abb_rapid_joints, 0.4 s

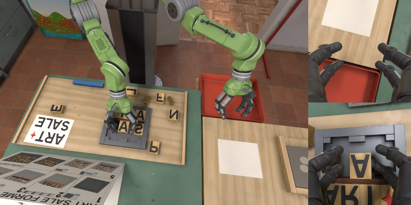R joints -35 -9 59 47 10 -81 151, 563 74 49, 50 9 -86, 1 -99 -10, 53, tips 18 -35 146, 18 35 147, -18 35 147, -18 -37 146. L joints 45 -32 90 44 43 -90 84, 470 497 119, 49 11 -87, 23 -97 1, 60, tips 18 38 147, 18 -38 146, -18 -38 147, -18 38 147. Torso joints 790. Base. Camera 802 214 751, -47 -3 -88, -12 99 3
T_ROB_R: MoveAbsJ [-34.6,-9.0,58.7,46.7,10.4,-81.0,150.7], vmax, fine, tool0;
T_ROB_R: g_MoveTo 53.4;
T_ROB_R: Set_thumb [18.4,-34.5,146.3];
T_ROB_R: Set_index [18.4,34.9,146.6];
T_ROB_R: Set_middle [-18.4,35.0,146.5];
T_ROB_R: Set_ring [-18.4,-37.2,146.3];
T_ROB_L: MoveAbsJ [45.4,-32.1,89.6,43.8,42.8,-90.4,84.4], vmax, fine, tool0;
T_ROB_L: g_MoveTo 60.0;
T_ROB_L: Set_thumb [18.4,38.1,146.7];
T_ROB_L: Set_index [18.4,-37.9,146.4];
T_ROB_L: Set_middle [-18.4,-37.9,146.5];
T_ROB_L: Set_ring [-18.4,37.9,146.6];
Set_torso [790.4];
Set_base [0.0,0.0,0.0];

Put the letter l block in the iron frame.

T_ROB_R: MoveAbsJ [-33.2,-10.5,58.7,48.4,14.8,-75.4,148.7], vmax, fine, tool0;
T_ROB_R: g_MoveTo 53.5;
T_ROB_R: Set_thumb [18.4,-34.7,146.3];
T_ROB_R: Set_index [18.4,34.5,146.6];
T_ROB_R: Set_middle [-18.4,34.4,145.8];
T_ROB_R: Set_ring [-18.4,-35.2,146.3];
T_ROB_L: MoveAbsJ [44.4,-32.2,89.9,43.8,42.3,-90.7,85.0], vmax, fine, tool0;
T_ROB_L: Set_thumb [18.4,37.6,146.7];
T_ROB_L: Set_index [18.4,-38.1,146.4];
T_ROB_L: Set_middle [-18.4,-38.4,147.0];
T_ROB_L: Set_ring [-18.4,38.2,146.7];
Set_base [0.1,-0.1,0.0];
